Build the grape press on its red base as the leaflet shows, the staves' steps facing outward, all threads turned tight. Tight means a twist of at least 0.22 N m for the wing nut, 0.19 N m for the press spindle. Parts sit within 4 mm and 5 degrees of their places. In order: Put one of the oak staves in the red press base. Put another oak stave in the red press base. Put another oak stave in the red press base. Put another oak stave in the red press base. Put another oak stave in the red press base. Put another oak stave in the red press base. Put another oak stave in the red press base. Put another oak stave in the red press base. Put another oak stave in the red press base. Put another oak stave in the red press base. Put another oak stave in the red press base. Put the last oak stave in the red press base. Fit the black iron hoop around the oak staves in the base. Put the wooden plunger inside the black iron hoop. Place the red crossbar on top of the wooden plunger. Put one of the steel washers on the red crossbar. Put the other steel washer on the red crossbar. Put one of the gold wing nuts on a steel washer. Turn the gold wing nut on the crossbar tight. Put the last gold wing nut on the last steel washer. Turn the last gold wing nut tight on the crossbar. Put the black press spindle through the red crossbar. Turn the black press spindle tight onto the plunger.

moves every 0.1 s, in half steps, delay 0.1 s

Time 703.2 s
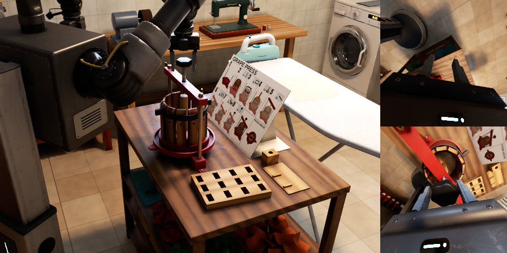C530 R495637582500600500599500511063e510544525 L389638631500600500529500596044e330552625

R500500500500372500500e502502499
R500498500500372500500e500500500
R500500500500374500500e502502499
R500500500500380500500e502502499
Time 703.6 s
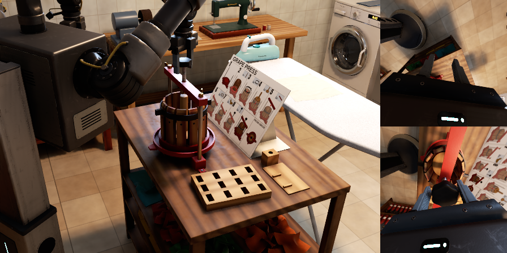C530 R495637582500600500554500584063e510544525 L389638631500600500529500596044e330552625

R500500500500420500500
hold
R499500498500494500500
hold
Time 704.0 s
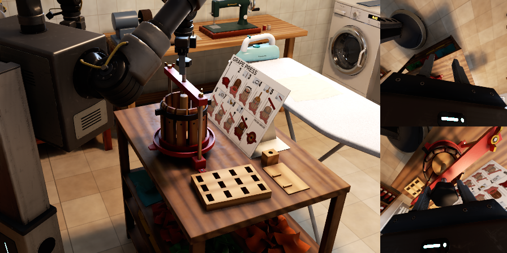C530 R495637582500600500511500599063e510544525 L389638631500600500529500596044e330552625

hold
R500500500500500500460
R500500500500500500460
R500500500498500501460
R499500498498500501460
R499500498498500501490
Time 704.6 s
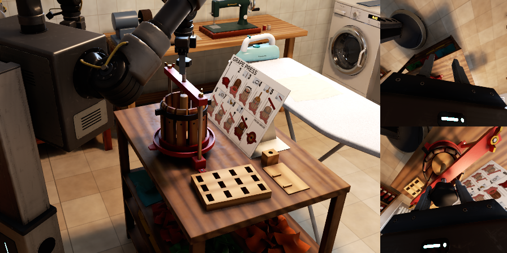C530 R495637583500600500510500599055e510544525 L389638631500600500529500596044e330552625

R499500498498500501490
R499500498498528501490
R499500498498576501500
R499500498500612500500
